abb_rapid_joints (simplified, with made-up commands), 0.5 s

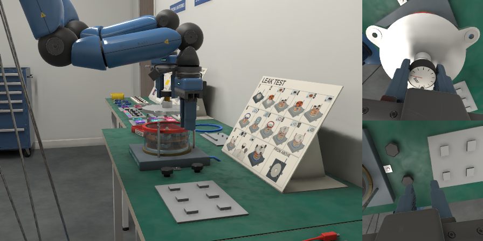R joints 11 11 90 0 -101 -9, 495 -299 158, 0 0 -100, -4 -100 0, 27. L joints -34 27 77 0 -104 82, 504 -75 214, 0 0 -100, 74 -67 0, 40. Torso joints 842. Base. Camera 174 -1214 342, 31 93 -18, 95 -31 1
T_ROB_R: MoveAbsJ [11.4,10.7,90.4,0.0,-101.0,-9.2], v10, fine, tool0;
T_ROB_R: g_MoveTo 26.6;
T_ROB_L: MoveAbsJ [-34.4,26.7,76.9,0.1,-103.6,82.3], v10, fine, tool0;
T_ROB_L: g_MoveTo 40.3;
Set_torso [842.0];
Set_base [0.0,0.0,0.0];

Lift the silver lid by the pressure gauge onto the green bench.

T_ROB_R: MoveAbsJ [11.4,10.6,90.5,0.0,-101.0,-9.3], v10, fine, tool0;
T_ROB_L: MoveAbsJ [-34.5,26.4,77.8,0.1,-104.1,82.5], v10, fine, tool0;
T_ROB_L: g_MoveTo 30.5;
Set_base [0.1,0.2,0.0];
